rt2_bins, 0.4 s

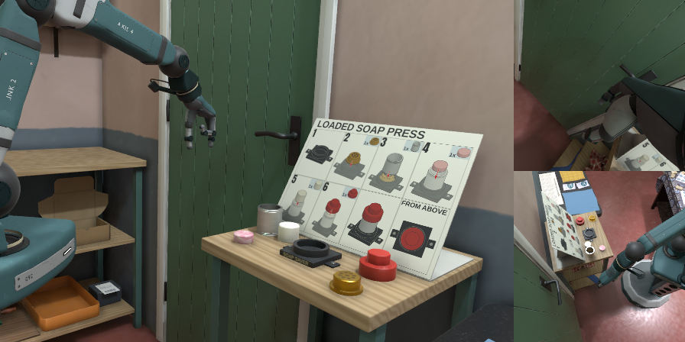R 352 462 180, -1 1 -100, 57 82 0, 40, tips 15 10 125, 15 85 125, 6 44 74. Camera 583 -729 324, -6 98 -17, 100 7 5

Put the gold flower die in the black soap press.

0 171 70 119 129 129 96 147 128 128 128 128 128 128 128 128 128
